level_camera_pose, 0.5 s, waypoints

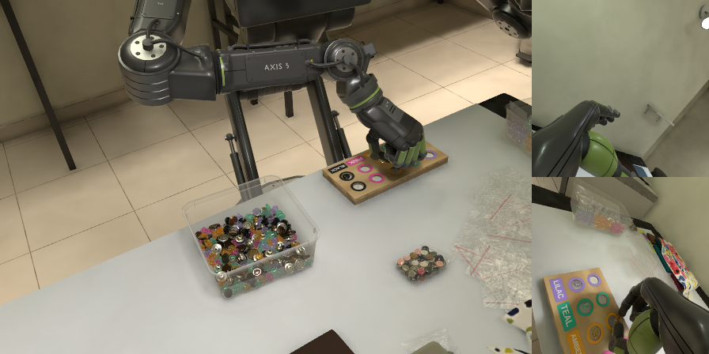R 181 574 724, -2 100 0, 89 1 -45, 3, tips 17 31 107, 19 54 108, 6 44 68, -10 41 60, -22 41 54. L 293 212 619, -79 11 -60, -57 22 79, 96, tips 15 12 123, 21 -106 124, 4 -106 125, -13 -107 122, -28 -104 102. Camera 602, -5 62 78, 100 9 0
R545644431498600500589501455003t500500500i500500500m500500500r500500500l500500500 L573553405421511440443522579096t500500500i500500500m500500500r500500500l500500500

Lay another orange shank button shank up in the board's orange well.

R546647431498600500589501455001t500502499i500497498m500500499
